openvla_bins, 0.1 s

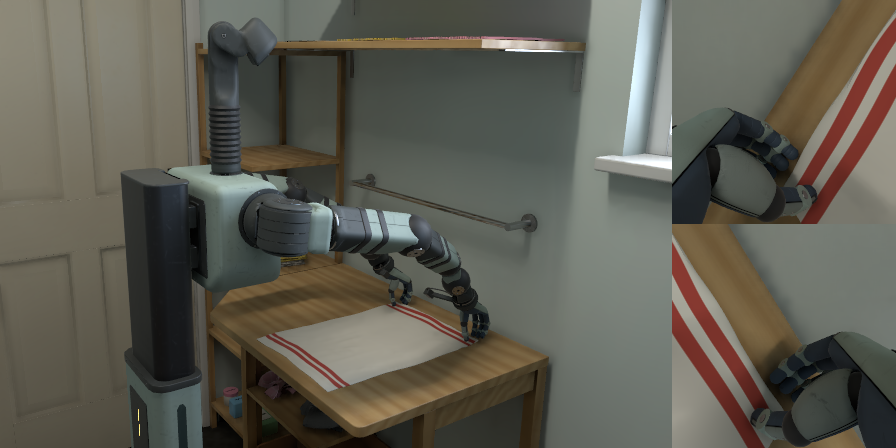R 357 294 1731, 0 97 23, 71 -16 68, 25, tips 13 20 104, 18 58 105, 4 59 105, -11 58 102. L 191 233 1956, -2 97 25, -91 9 -41, 25, tips 12 -20 105, 18 -58 106, 3 -58 105, -10 -58 102. Base. Camera 726, 1 -97 -25

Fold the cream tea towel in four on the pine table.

128 128 128 128 128 128 74 128 129 128 128 127 128 128 126 128 128 127 128 128 128 128 128 128 128 73 129 127 128 128 129 128 128 129 128 128 129 128 128 128 128
